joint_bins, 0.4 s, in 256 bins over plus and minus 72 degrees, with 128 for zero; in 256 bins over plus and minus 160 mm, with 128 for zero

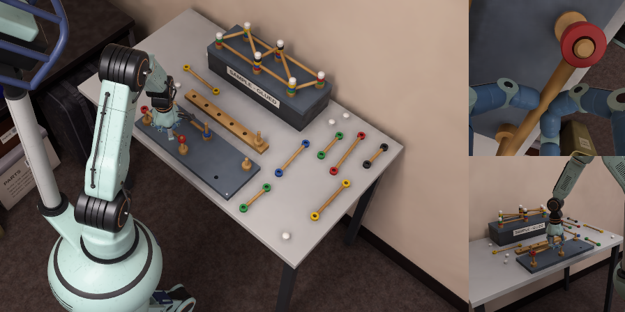R joints -29 27 119 -8 26 -144, 365 213 86, 3 1 -100, -100 -1 -3, 6, tips 0 -15 131, 6 6 130, -6 7 130. Torso joints 288. Base. Camera -245 -716 1576, 39 39 -83, 70 -71 -1

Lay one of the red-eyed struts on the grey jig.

128 136 128 126 121 130 5 128 128 128 128 128 128 128 128 128 128 128 128 128
